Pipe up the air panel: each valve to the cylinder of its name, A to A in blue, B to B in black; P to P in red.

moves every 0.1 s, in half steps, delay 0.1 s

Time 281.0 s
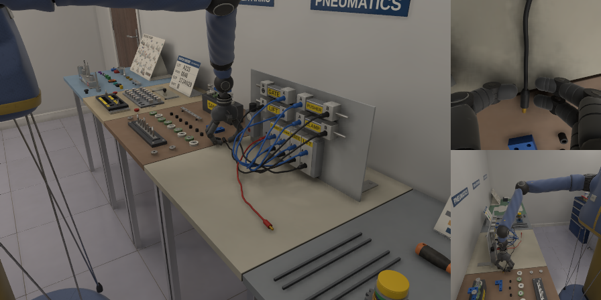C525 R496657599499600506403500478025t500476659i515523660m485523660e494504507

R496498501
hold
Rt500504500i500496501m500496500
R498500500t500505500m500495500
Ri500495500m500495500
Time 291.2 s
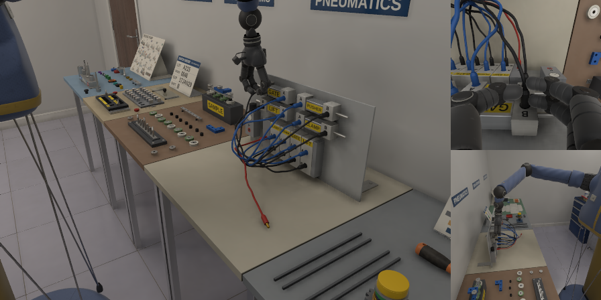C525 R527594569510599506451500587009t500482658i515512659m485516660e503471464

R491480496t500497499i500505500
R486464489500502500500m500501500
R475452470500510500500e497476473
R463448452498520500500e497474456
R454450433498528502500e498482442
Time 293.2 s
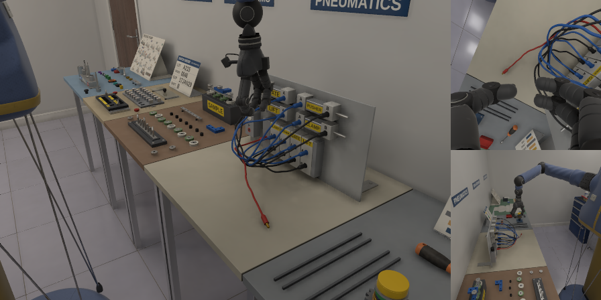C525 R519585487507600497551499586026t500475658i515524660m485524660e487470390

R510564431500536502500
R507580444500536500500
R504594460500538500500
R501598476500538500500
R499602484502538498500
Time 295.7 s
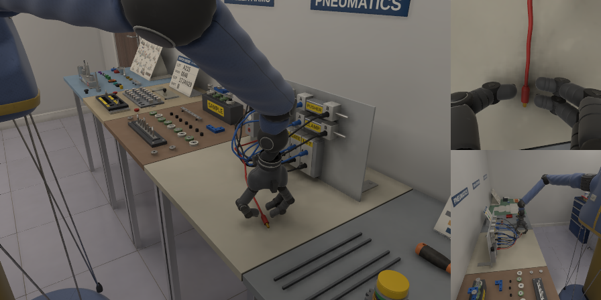C525 R523652462494598517595500530026t500475658i515524660m485524660e480501375

R496514499
hold
hold
hold
R498498502t500504500i500497500m500496500
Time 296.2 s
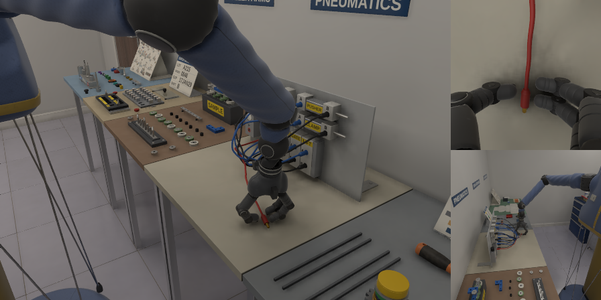C525 R523655462494598518595500531026t500475658i515524660m485524660e480503376

Rt500505500i500495500m500495500
Rt500505500m500495500
Rt500503500i500495500m500495500
Rt500503500i500495500m500495500
Ri500495500m500495500
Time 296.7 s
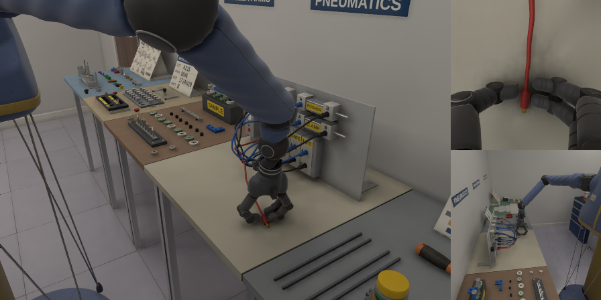C525 R523656462494598518595500531016t500480658i515519660m485518660e481503376

R498494502t500503500i500495500m500495500
Rt500498500i500495500m500500499
Ri500495500m500501499
Ri500495500
Ri500495500
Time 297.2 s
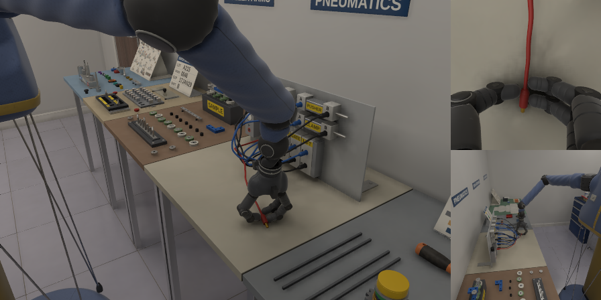C525 R523655462494598518595500531011t500480659i515512660m485515660e481503376

Ri500495500
Ri500494500
Rt500502500i500499499
Rt500505498i500498498m500497499
Rt500507498i500498498m500496499
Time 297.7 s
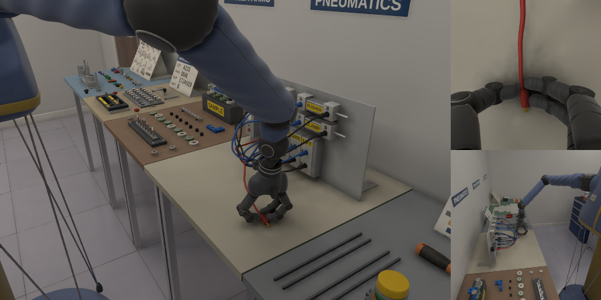C525 R523655462494598518595500531010t500479659i515506661m485516660e481503376

Ri500497498
R496494499
R496482499t500505498i500496498m500496498
R496466501500498500500m500495498
R487448505500490500500e492480488
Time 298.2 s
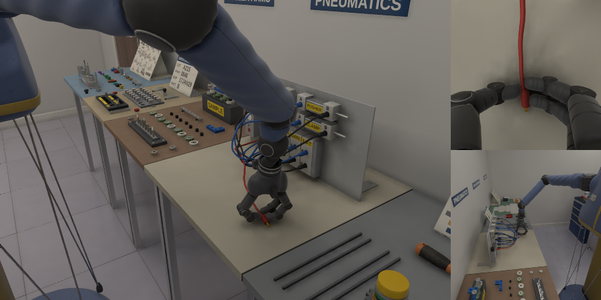C525 R523654462494598518595500531007t500481659i515507660m485516660e480502375

R469438510498480500500t500506498e496478491
R447438520496472497500t500506497i500495498e499480496
R427448528495466497500t500507496i500494497m500494497
R419454538495464497500t500508496m500493497
R419464545494464499500t500509496i500493496m500492497
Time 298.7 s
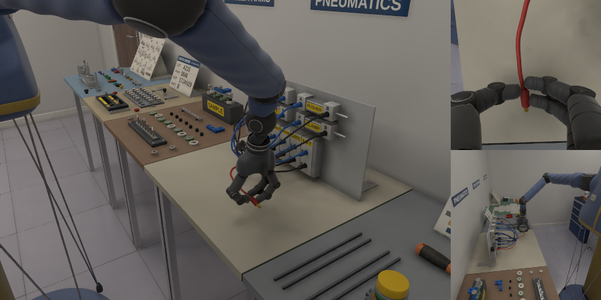C525 R513640466492599515587499549007t500482659i515506660m485516660e478497372

R420466553494462499500t500509495m500491496
R422466560495462497500t500509495i500492496e530490543
R426466564496464497500e534484552
R427466565496464497500
R428468563496464497500
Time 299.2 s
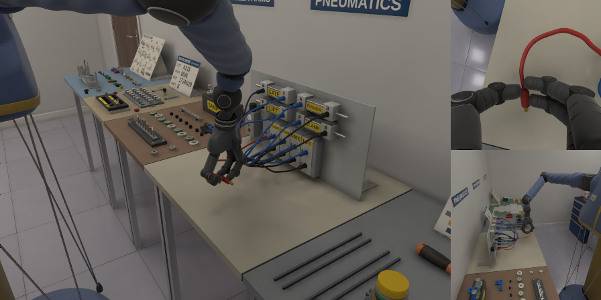C525 R492631481492599508566499575006t500482659i515506660m485515660e484494381

R427470565496464497500
R434472570497464495500e542492582
R443474580497462495500e543488597
R460480588499464496500e541488607
R474486595499464496500e538492612
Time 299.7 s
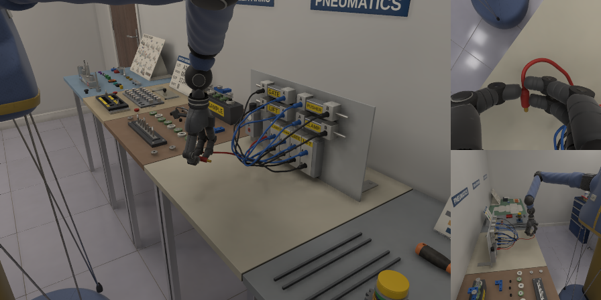C525 R475624499495600502536500593006t500482659i515506660m485515660e495491402

R492494596499462496500e532494613
R509498596499464496500e525494605
R517502595501464496500e518498600
R521502594501464494500
R522504592501464494500
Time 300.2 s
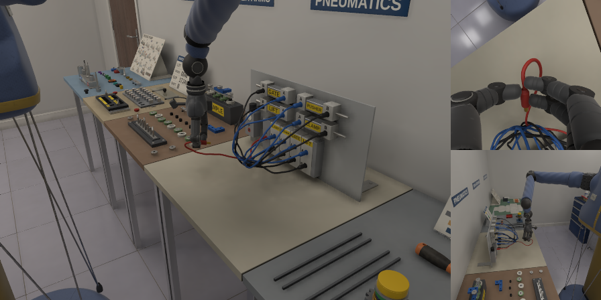C525 R475623525498600500503500600006t500482659i515506660m485515660e504488434

R523500595503464495500
R523504595504464493500e503496586
R524506593504464493500
R525506595504466493500
R530510592503470495500
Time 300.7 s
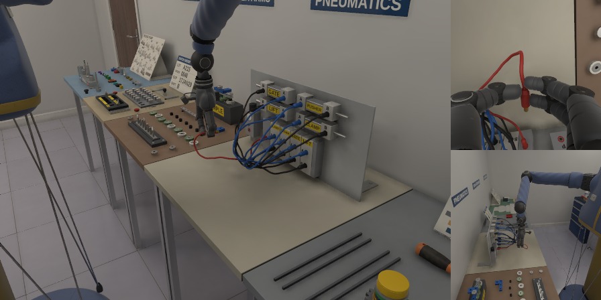C525 R482625551503600501469500595005t500483658i515506661m485515661e505488459

R540518586503482496500
R549526581e493520566
R557532571e491522562
R560536563e491530555
R555536548e491530543
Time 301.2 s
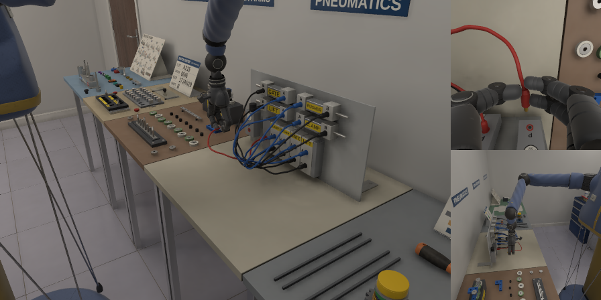C525 R495631574504600503455500589005t500483658i515506661m485516661e503492479

R548530534502500498500
R538522526
R527518518
R513506509
R504500503
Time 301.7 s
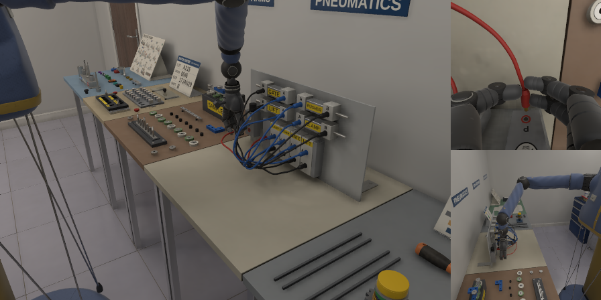C525 R507640583504600503455499589005t500483658i515506661m485516661e501498488

hold
hold
R503498505504502493500
R510498510506504489500
R510498510508504489500
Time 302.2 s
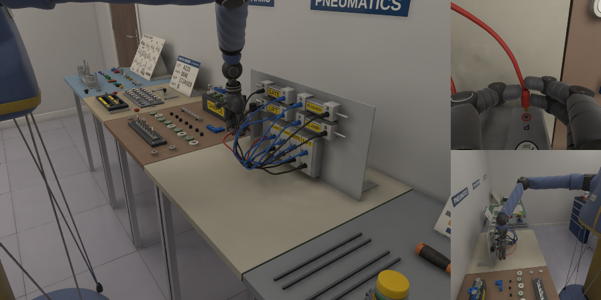C525 R509640584507600504455499590005t500483657i515506661m485516661e501498488

R508498510508504489500
R507500507
R505504505
R504504503
R502504502
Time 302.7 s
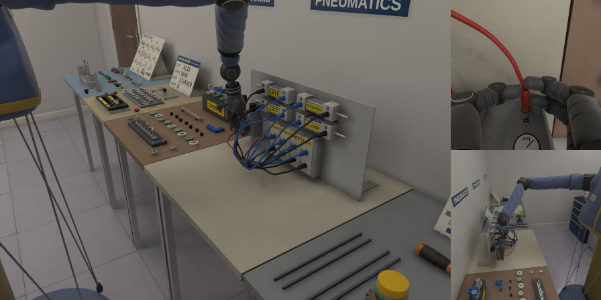C525 R512641586514599509458498591005t500483657i515506661m485516661e501499487

R503500505
R505496505
hold
hold
hold
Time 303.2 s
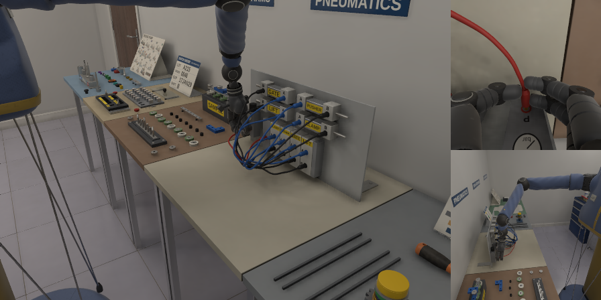C525 R513642587514599509458498591005t500483657i515506661m485516661e501500487

R500498502500498498500t500513494i500489493m500487493
R500498502498496498500t500515492i500487491m500485492
R502496502496494499500t500516492
R505496505496492499500
R509496508
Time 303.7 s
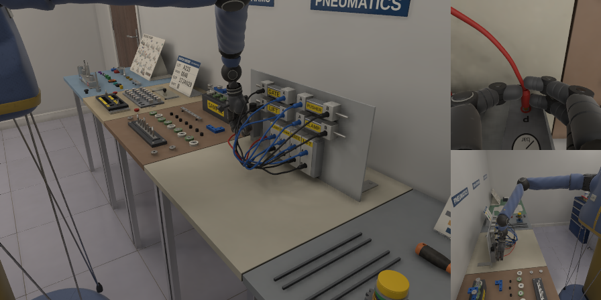C525 R514642587514599508455499589004t500484657i515505660m485516661e501500488

R512496511e497502516
R514498513e496500511
R516496513e496502509
R518494514m500485492e496502509
R518498514e497506514
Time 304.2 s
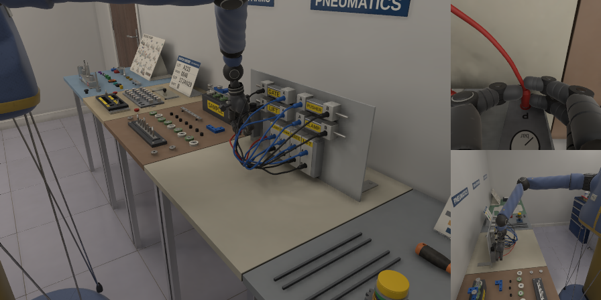C525 R515642588514599507453500588003t500484657i515505660m485516661e500499490

hold
R510494510
R505494507
R499494504
R496494501
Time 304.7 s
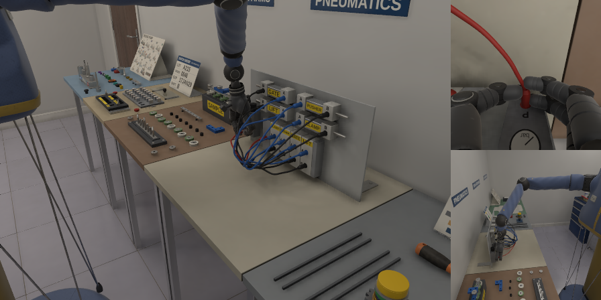C525 R516642588515599508453500588003t500484657i515505660m485516661e500499490

R492494500
hold
hold
R496496501t500514492i500488492
Rt500507498i500498498m500494497
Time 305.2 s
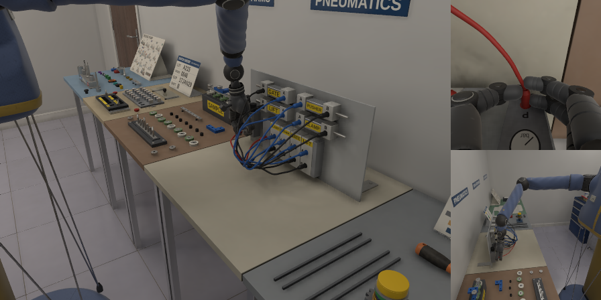C525 R516642588514599508454500589003t500484657i515505660m485515661e501499490

Rt500491505i500519506m500511505
Rt500477509i500531508m500523507
R494498499t500474508i500533507m500526507
R494494499t500482505i500521504m500517504
R491478496t500493501i500509501m500507501
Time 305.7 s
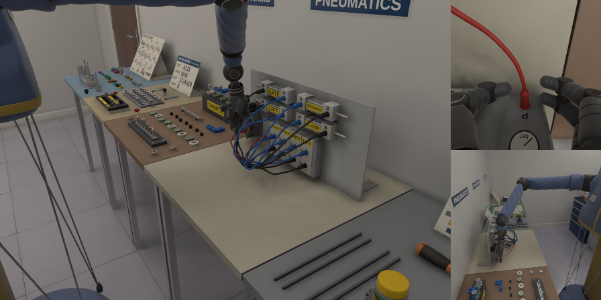C525 R515642588514599507453500588052t500462666i515536669m485538668e501499490

R483460494t500499500
R468442489t500501500
R451430488
R438422485500500498500t500499501m500499500e503454484
R428420485501500496500e502446480
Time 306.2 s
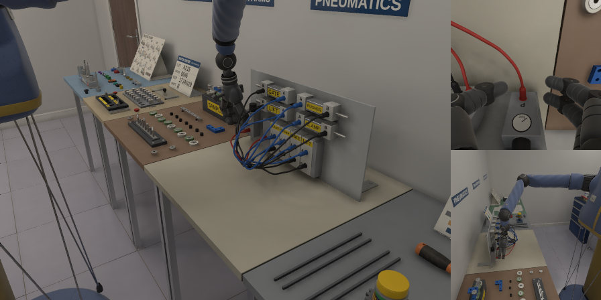C525 R507629586515599508453500588059t500459667i515541669m485541669e502492485

R422418484507498485500e502452480
R420424482513498474500e501454478
R427424469517498467500
R436430452517496467500
R452432437519496467500
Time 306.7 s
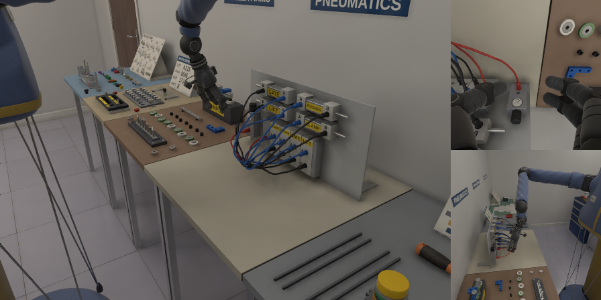C525 R488608579535592520452500588060t500458668i515541669m485540669e502478480

R466444419519498467500e501470465
R482456407517498465500
R495462403517498465500
R502470400517498465500
R503472405517500467500e502506488
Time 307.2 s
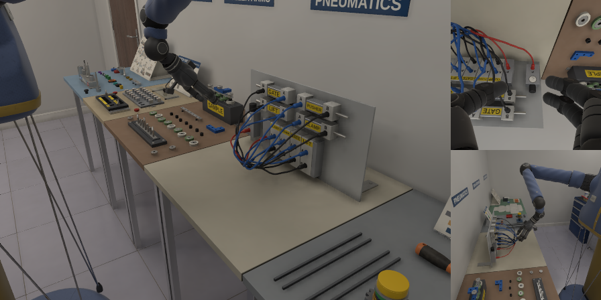C525 R484594557559572536449499586060t500458668i515541669m485540669e503471469

R501482435513500478500e499502514
R498490469507500487500
R499494485502502490500
R493500486501502494500e484472576
R493498486501500494500e468440606
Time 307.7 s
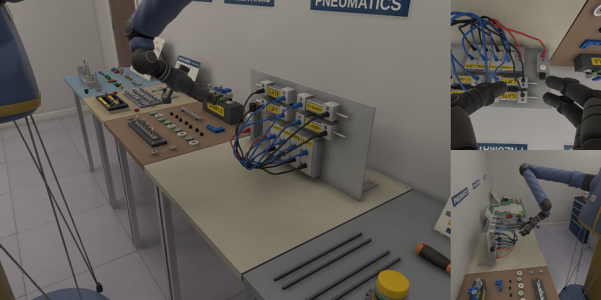C525 R484590544568559543447499585060t500458668i515541669m485540669e502471473

R499492484502502492500e456424626
R503488486e467454579
R500492490499502496500e489480524
R498498489e504500489
Re507508485
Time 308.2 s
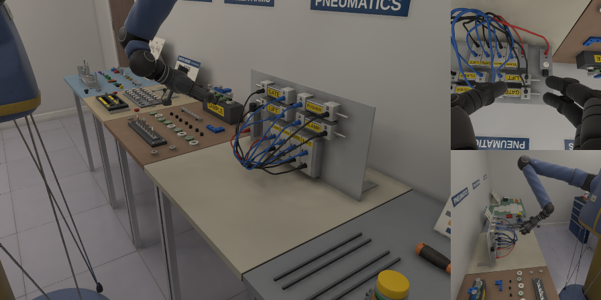C525 R485589541570556544447500585060t500458668i515541669m485540669e494457495

hold
hold
hold
hold
hold
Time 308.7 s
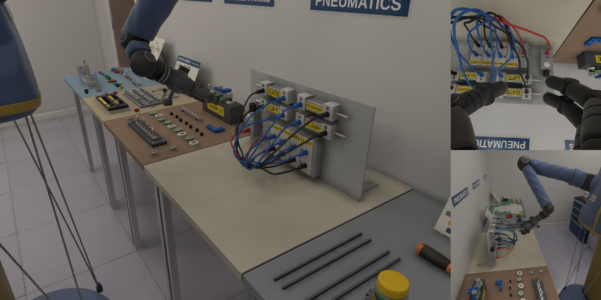C525 R486589541571556544447500585060t500458668i515541669m485540669e494457495

hold
hold
hold
R488498500
R486498499500500500500
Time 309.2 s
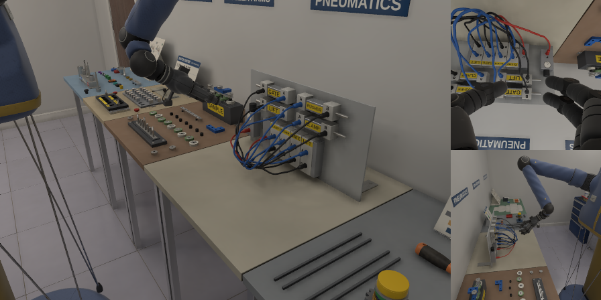C525 R486589540571556544448500585060t500458668i515541669m485540669e494457495

hold
hold
hold
hold
hold
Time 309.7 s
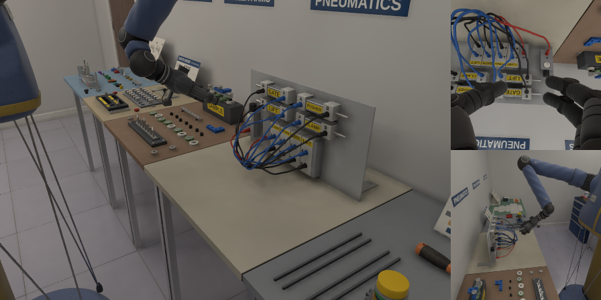C525 R485589540570556544447500585060t500458668i515541669m485540669e494457496

hold
hold
hold
hold
hold
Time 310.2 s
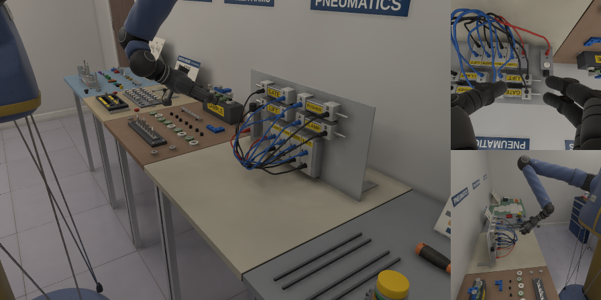C525 R485589540570556544447500585060t500458668i515541669m485540669e494457497

hold
hold
hold
hold
hold
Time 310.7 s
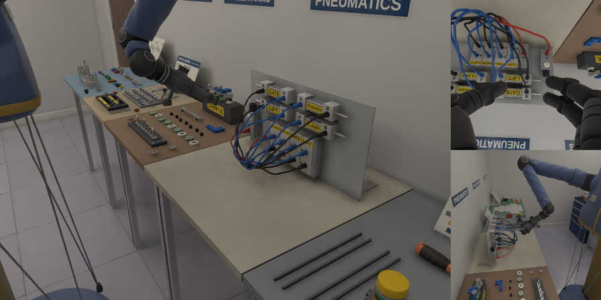C525 R485589540570556544447500585060t500458668i515541669m485540669e494457497

done
